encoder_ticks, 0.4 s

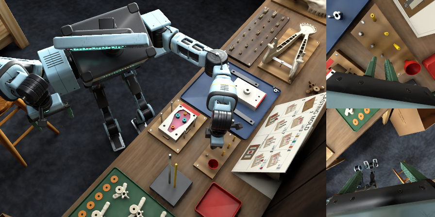R joints 30 131 36 109 138 -98 38, 381 -322 279, 0 0 -100, 0 -100 0, 110. L joints 132 27 -88 63 94 -98 95, 655 224 66, -1 0 -100, 86 -52 -1, 24. Torso joints 277. Base. Camera 1021 -187 1201, -47 22 -85, 45 89 -1
2390,3541,2456,3284,3621,934,2477,110,3551,2357,1048,2760,3112,931,3125,24,277,0,0,2048

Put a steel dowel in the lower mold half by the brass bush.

2390,3540,2456,3284,3621,934,2477,110,3549,2356,1046,2753,3107,935,3119,24,277,0,0,2048
